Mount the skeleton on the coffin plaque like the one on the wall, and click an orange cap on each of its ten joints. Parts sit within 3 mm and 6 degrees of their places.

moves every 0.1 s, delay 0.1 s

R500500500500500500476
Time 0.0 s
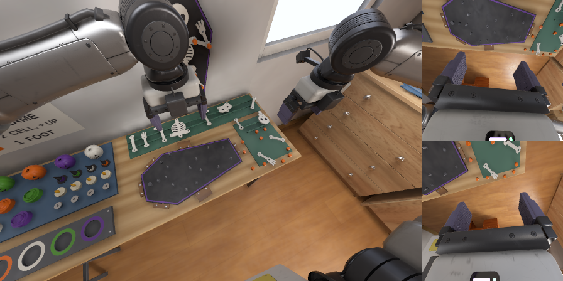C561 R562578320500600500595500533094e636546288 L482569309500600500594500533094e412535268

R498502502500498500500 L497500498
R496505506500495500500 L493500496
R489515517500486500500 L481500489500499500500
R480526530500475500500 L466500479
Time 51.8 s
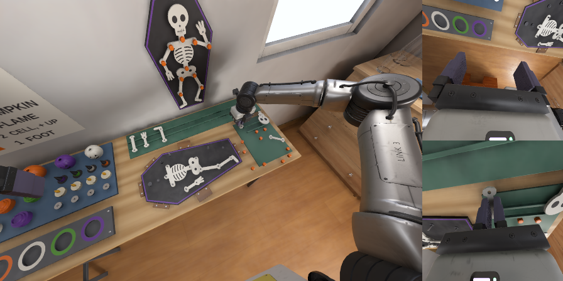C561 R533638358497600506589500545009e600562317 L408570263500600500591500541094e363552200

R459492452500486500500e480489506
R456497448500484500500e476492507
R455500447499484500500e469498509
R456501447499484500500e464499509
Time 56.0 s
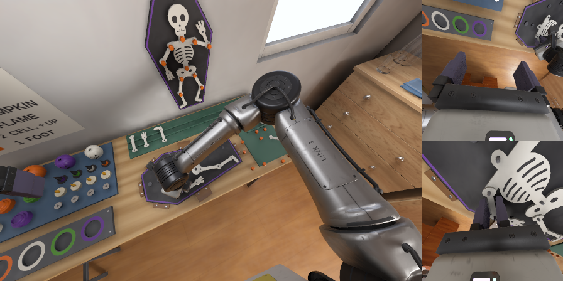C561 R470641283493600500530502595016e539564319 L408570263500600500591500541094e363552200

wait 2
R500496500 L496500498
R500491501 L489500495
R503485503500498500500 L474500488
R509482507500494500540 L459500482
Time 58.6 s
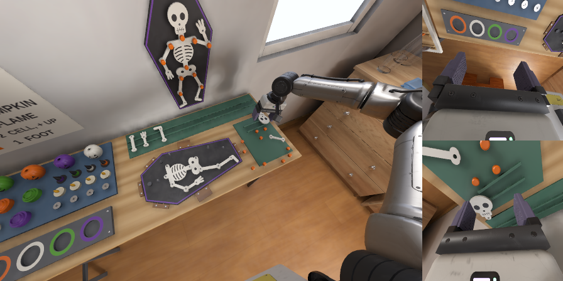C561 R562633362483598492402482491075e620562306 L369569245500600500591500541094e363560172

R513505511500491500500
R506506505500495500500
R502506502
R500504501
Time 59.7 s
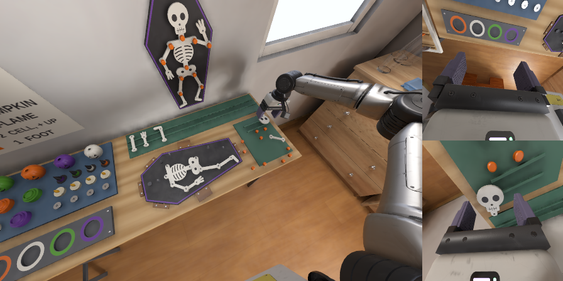C561 R567635366483598491404481480075e619565307 L369569245500600500591500541094e364560172

R500512500
R500512500
R500512500
R500510500
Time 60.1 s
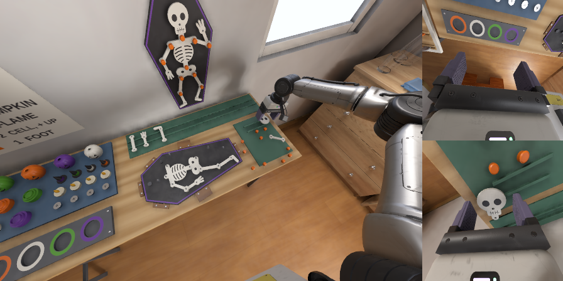C561 R567640366483598492404482480068e619567307 L369569245500600500591500541094e364560172

R500507500
R500504500
hold
hold
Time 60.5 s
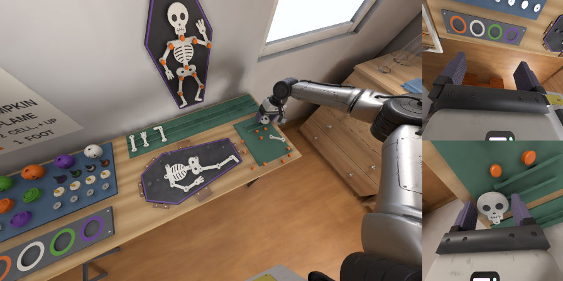C561 R567643366483598492404481480067e618568308 L369569245500600500591500541094e364560172

R500500500500500500460
R500500500500500500460
R500500500500500500460
hold
R500500500500500500460
R500500500500500500460
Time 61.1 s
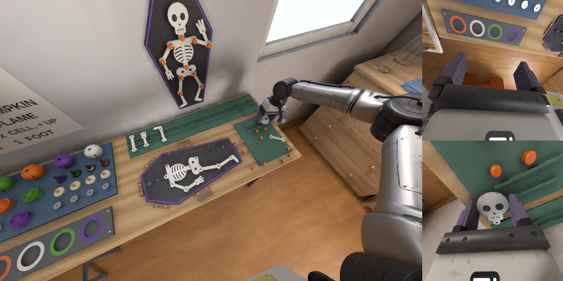C561 R567643366483598492404481480058e618568308 L369569245500600500591500541094e364560172

R500500500500500500490
R500500500500500500490
R500500500500500500490
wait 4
R500496500
R499491499e501493499
R494481497500501500500e503488497
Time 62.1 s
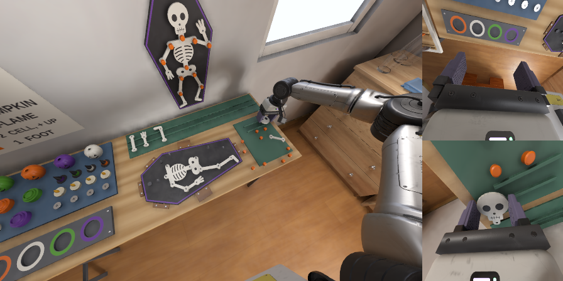C561 R567642366483598492404481480056e618568308 L369569245500600500591500541094e364560172

R487474492500504500500e503487498
R472477483500509499500e500486499
R457485473501513498500e496488502
R446494466501516497500e488490507
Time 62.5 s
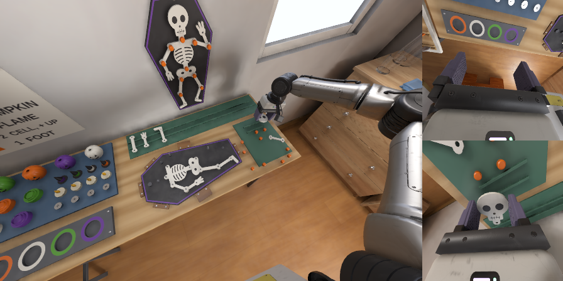C561 R556634360484599494402483491056e618563307 L369570245500600500591500541094e363560172

R442497464501518498500e480490512
R441500463500519498500e473490515
R441499463500519498500e467490517
R441500463500519498500e458490519
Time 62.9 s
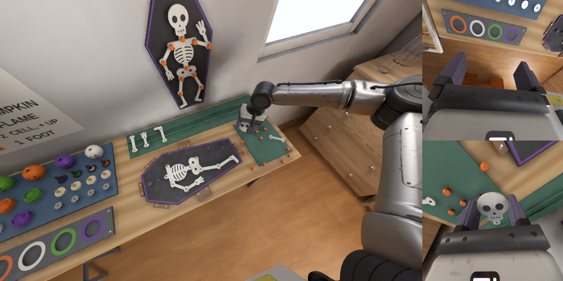C561 R535633346486599499402486513056e612559311 L369570245500600500591500541094e364560172

R440500462500519498500e452490519
R440500462499519498500e447493518
R441500462499519497500e442495516
R442500463499519497500e440494512
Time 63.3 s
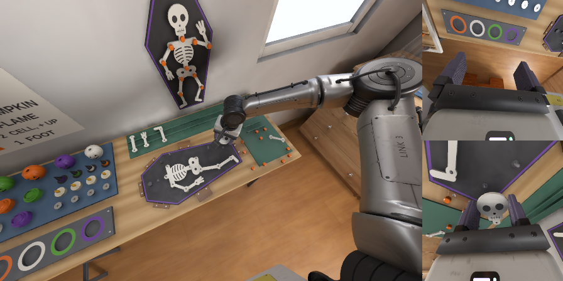C561 R511633331490599502408490538056e593555319 L369570245500600500591500541094e364560172

R441500462499519498500e438497509
R441500462499519498500e434497504
R441500462499519498500
R442500463499519498500
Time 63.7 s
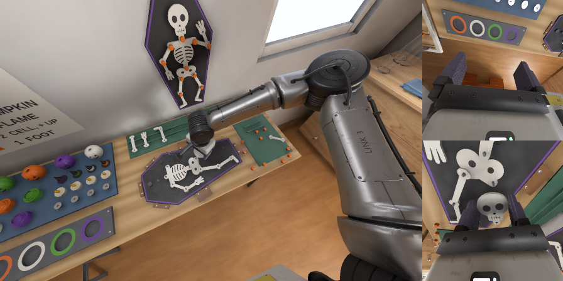C561 R486633315494600503421494561056e567553322 L369570245500600500591500541094e364560172

R441499462498519498500e435504491
R442500463498519498500e435503486
R443500463498518498500e438505482
R449500467499516499500e445506480
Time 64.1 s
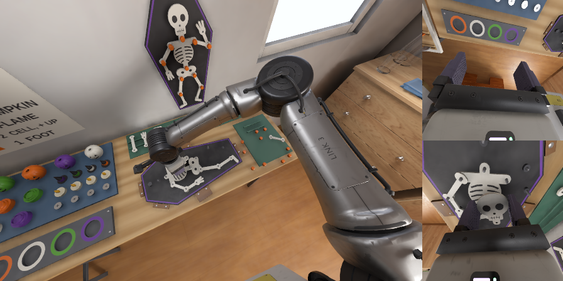C561 R462633299499600501441498581056e539555319 L369570245500600500591500541094e364560172

R457500472499514499500e456506481
R468501479499510500500
R478502485499507500500
R487505492500504500500
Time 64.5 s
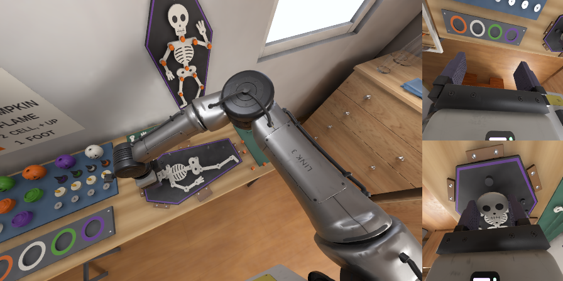C561 R446633288500600500456500590056e520557311 L369570245500600500591500541094e364560172

R494506497500502500500
R498506499
R500504500
hold
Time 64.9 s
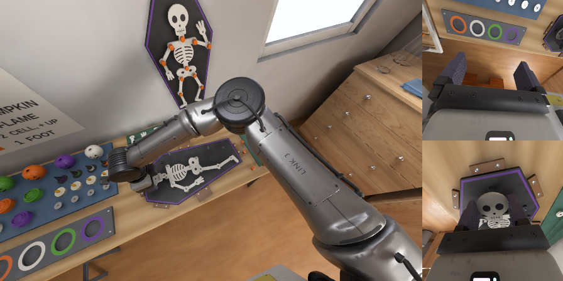C561 R443635287500600500459500591056e516560309 L369570245500600500591500541094e364560172

hold
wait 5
R500502500
R501504500
R501507500
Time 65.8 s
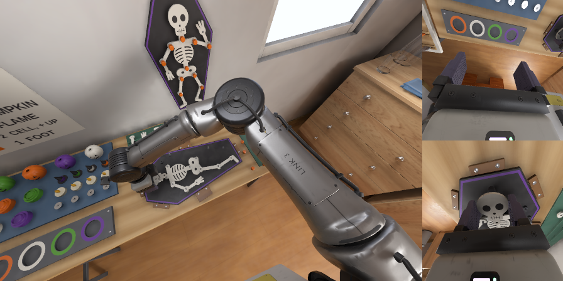C561 R443636287500600500459500591056e516560309 L369570245500600500591500541094e364560172

R501508500
R500508500
R500508500
R500507500
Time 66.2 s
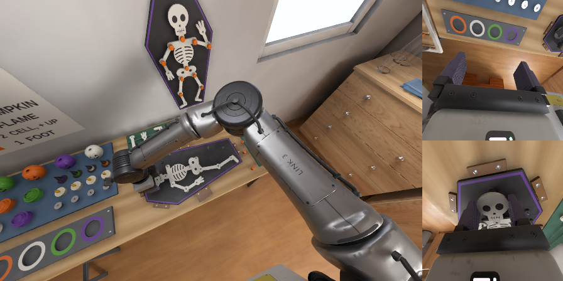C561 R444639287500600500459500591056e516562309 L369570245500600500591500541094e364560172

R500505500
R500503500
hold
hold
R500501500500500500510
R500501500500500500508
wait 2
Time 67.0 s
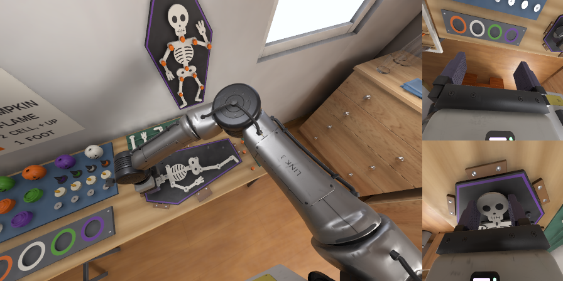C561 R444641287500600500459500591056e516564309 L369570245500600500591500541094e364560172

hold
hold
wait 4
R500496500 L503503504500500500460
R500491500 L507506510500500500460
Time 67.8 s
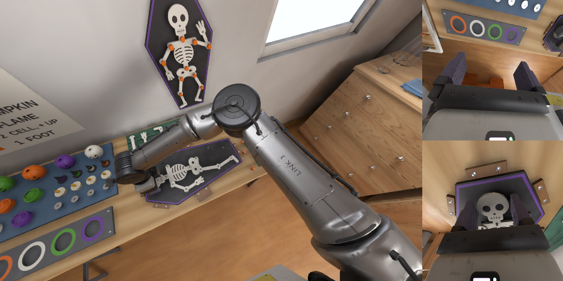C561 R444641287500600500459500591064e516564309 L369570245500600500591500541094e364560172

R503484502500501500500e504486501 L517515523500500500460
R510479505500503500500 L527523536
R526479511500508500500 L535530546501500501460
R542484517500513500500 L539532550501500501461
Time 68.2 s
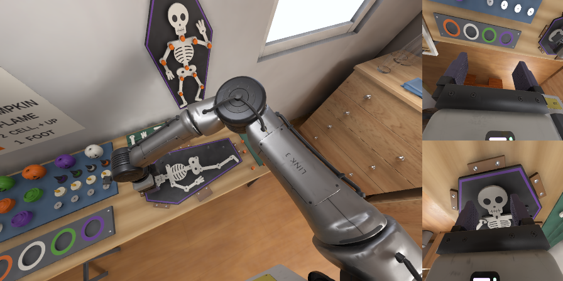C561 R445635287500600500460500592064e518559310 L376575254500600500591500541083e363557178

R556487522500517500500e551480520 L540534552502500500500e502481549
R562488525500519499500e559479518 L540534552e505482553
R564488526500520499500e564481515 L540534552e508486557
R565488526500520500500e567484511 L540534552501500500500e512491561
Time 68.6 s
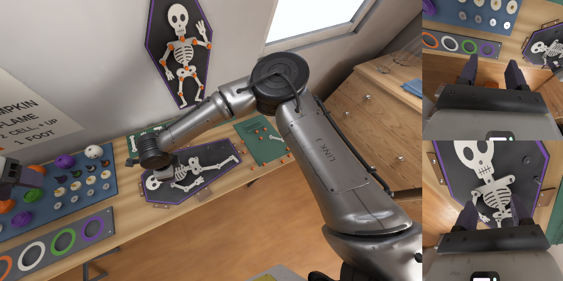C561 R466629296500600500481500598064e538551317 L391589275499600501591500541053e363549197

R565487526500520500500e569484506 L540533552502500500500e516495563
R565487526499520500500e570487501 L540533552502500501500e520499563
R565488525499520499500e570490496 L540533552e524504563
R565488525500520499500e570492491 L540534553502500500500e529508562
